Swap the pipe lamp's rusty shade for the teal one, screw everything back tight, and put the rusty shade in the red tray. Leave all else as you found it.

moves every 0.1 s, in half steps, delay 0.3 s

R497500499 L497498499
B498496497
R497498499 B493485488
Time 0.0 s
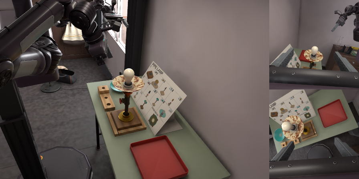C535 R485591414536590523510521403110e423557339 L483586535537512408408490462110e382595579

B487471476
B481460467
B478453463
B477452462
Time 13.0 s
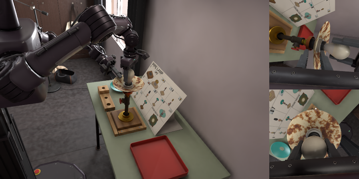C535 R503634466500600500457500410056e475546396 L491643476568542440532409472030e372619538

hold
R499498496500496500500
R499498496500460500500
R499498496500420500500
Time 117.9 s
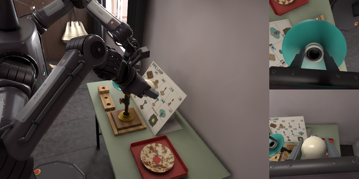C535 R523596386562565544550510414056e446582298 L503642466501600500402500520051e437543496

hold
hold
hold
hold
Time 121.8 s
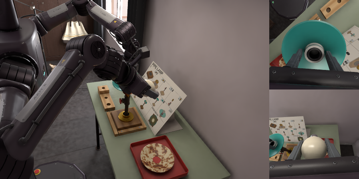C535 R523596386562565544550510414056e446582298 L503642466500600501530500596064e440553502

hold
hold
hold
hold
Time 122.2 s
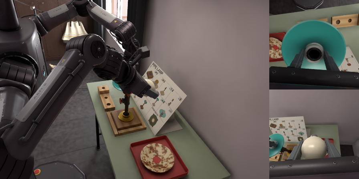C535 R523596386562565544550510414056e446582298 L503642466500600501484499599051e440554503

L496500501500544500500
L496500501500588500500e499482484
L496500501500602500500
L498500501500602500500
L498500501500602500500e496476476
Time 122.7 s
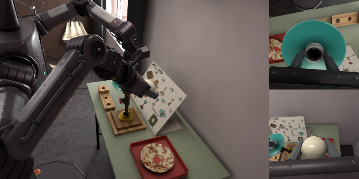C535 R523596386562565544550510414056e446582298 L503642466500600500498500600051e440553503

L496500501500602500500
L496500501500602500500
L496500501500602500500
L496500501500602500500e502494487
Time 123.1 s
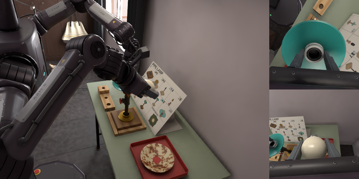C535 R523596386562565544550510414056e446582298 L503642466500600500569500572051e438547499

L496500501501602502500e506502492
L496500501501600502500e507506496
L496500499500600500500e506508498
L496500499500602500500
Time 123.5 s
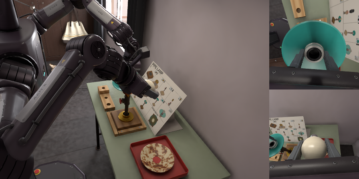C535 R523596386562565544550510414056e446582298 L503642466500600500600500501051e437543496

L496500501501602502500e504502492
L496500501501602502500e508508497
L496500501501602502500e504504494
L496500501500602500500e504502492
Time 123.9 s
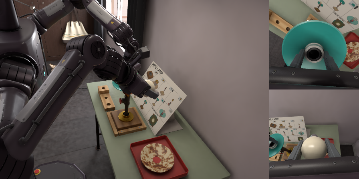C535 R523596386562565544550510414056e446582298 L503642466501600500572500430051e437543496

L496500501500602500500e505504496
L496500501500602500500e506506498
L496500501500602500500e504502492
L496500501500602500500e504502492
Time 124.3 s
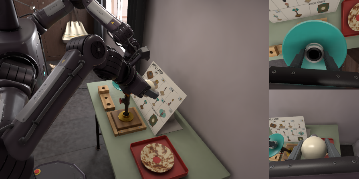C535 R523596386562565544550510414056e446582298 L503642466500600500501500400051e437543496

L496500501500602500500e504504494
L496500501500602500500e504504494
L496500501500602500500e504504494
L496500501500602500500e505504496
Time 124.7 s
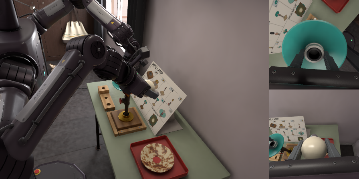C535 R523596386562565544550510414056e446582298 L503642466500600500430500429051e437543496

L496500501500602500500
L496500501500602500500
L496500501500596500513
L496500501500558500500
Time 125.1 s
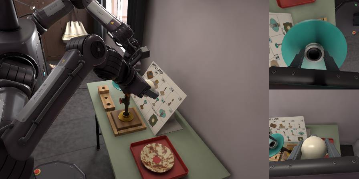C535 R523596386562565544550510414056e446582298 L503642466500600500400500500051e437543496

L496500501500518500500
hold
L496500501500500500500
hold
